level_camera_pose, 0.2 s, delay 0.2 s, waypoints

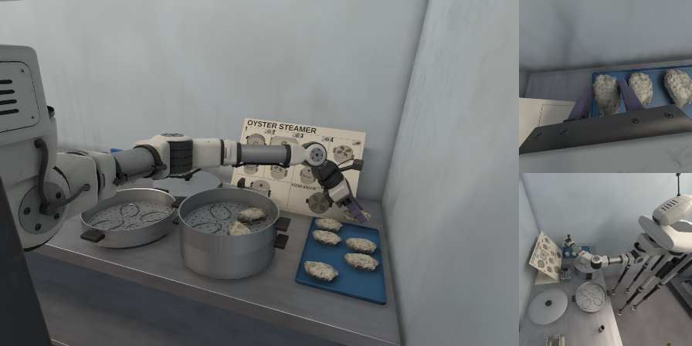R 311 404 758, 70 71 -8, -13 3 -99, 48. Base. Camera 483, 2 37 93, 100 -6 0
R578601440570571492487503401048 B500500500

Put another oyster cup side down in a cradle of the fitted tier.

R558590439567570524532502405038 B499500500
